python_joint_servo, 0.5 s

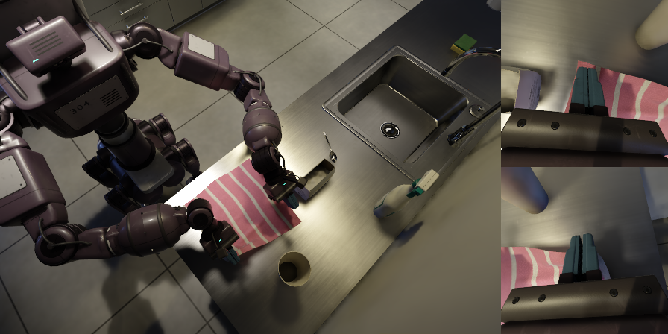R joints 84 26 -67 78 -153 73 76, 788 23 85, 77 -2 -64, -3 -100 0, 2. L joints 54 47 -31 92 31 -65 -139, 792 269 86, 77 -1 -64, -1 -100 1, 0. Torso joints 212. Camera 886 -2 925, -30 28 -91, 67 74 0
right.servo_j([1.458, 0.460, -1.169, 1.353, -2.668, 1.271, 1.322])
right.gripper.move(0.002)
left.servo_j([0.945, 0.828, -0.538, 1.599, 0.533, -1.132, -2.426])
left.gripper.move(0.000)
torso.move(0.212)

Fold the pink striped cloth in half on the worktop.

right.gripper.move(0.006)
left.servo_j([1.056, 0.739, -0.595, 1.345, 0.641, -1.136, -2.534])
left.gripper.move(0.020)
